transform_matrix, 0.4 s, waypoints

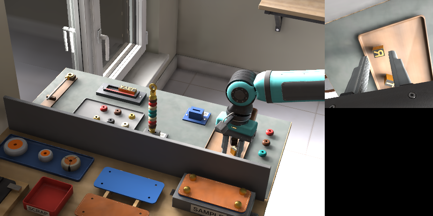R 480 100 57, 0 12 -99, 100 3 1, 32. Base. Camera 137 1263 1127, 35 -71 -60, -89 -46 3
matrix: -0.027 1.000 0.002 0.480 0.992 0.026 0.123 0.100 0.123 0.005 -0.992 0.057; gripper: 0.032
base: 0.000 0.000 0.000

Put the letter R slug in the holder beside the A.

matrix: -0.028 1.000 0.001 0.480 0.992 0.027 0.123 0.098 0.123 0.005 -0.992 0.029
